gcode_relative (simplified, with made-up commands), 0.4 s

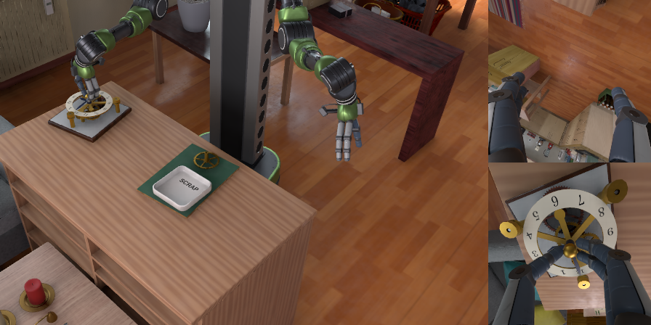R 535 -288 900, 0 0 -100, 24 97 0, 19, tips 0 -18 146, 12 18 147, -12 18 147. L 532 686 1057, 33 34 -88, -94 6 -33, 126, tips 0 75 145, 12 -74 147, -12 -74 147. Base. Camera 1766 919 2073, -68 -31 -67, -46 89 4

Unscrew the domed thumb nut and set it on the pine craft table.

T1 G91 G1 X0.7 Y-0.8 Z0.3 A0.1 B0.0 C19.7 S0.0
T1 M100 (thumb) 0.0 10.2 -4.6
T1 M100 (index) 0.0 -8.9 -3.7
T1 M100 (middle) 0.0 -9.1 -3.9
